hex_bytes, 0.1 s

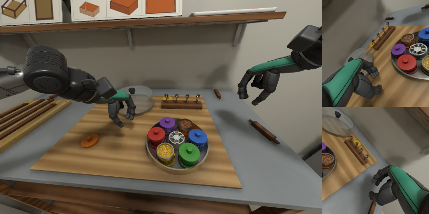R 279 185 299, 0 100 1, -25 -1 97, 23, tips 15 27 124, 23 66 125, 6 66 125, -10 40 66, -22 39 60. L -128 239 272, 1 100 1, -43 1 -90, 25, tips 15 -26 124, 24 -67 125, 6 -67 126, -10 -41 64, -22 -39 58. Base. Camera 331, -2 57 82, 100 4 0

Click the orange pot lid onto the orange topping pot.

800800800800800800C188008008008008008008008008008008008008008008007048B0838800800800BB9800800800800800800800800800800800800800800800800800800
